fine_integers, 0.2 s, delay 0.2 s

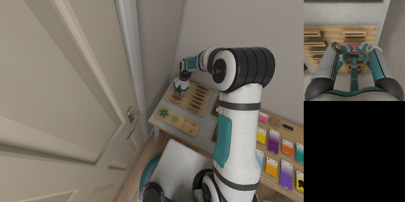R 542 299 74, 0 0 -100, 81 58 0, 25, tips 0 -21 146, 20 -6 147, 12 17 147, -12 16 147, -19 -6 147. Base. Camera 1 221 831, 44 24 -87, 48 -88 0
54195,29870,7432,-14358,-27912,-59,2509,0,-2059,14650,1951,-642,14678,1230,1656,14708,-1231,1629,14697,-1922,-609,14700,0,0,0

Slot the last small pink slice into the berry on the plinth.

54209,29867,6406,-14362,-27918,-74,2503,0,-2053,14651,1936,-647,14680,1234,1724,14709,-1232,1664,14699,-1908,-615,14702,2,0,0
